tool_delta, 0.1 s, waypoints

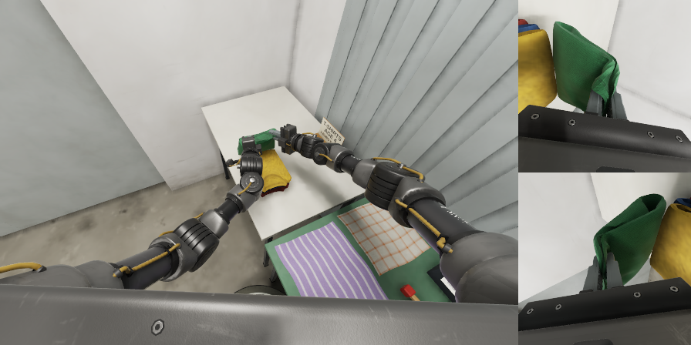R 56 603 647, -66 32 68, 12 94 -32, 8. L -40 604 608, -6 33 94, -13 -94 32, 9. Base. Head 2 54. Camera 790, 0 81 59, 100 0 0

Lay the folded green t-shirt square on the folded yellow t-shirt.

R497513493500500500498 L498486494500500501498 E499500
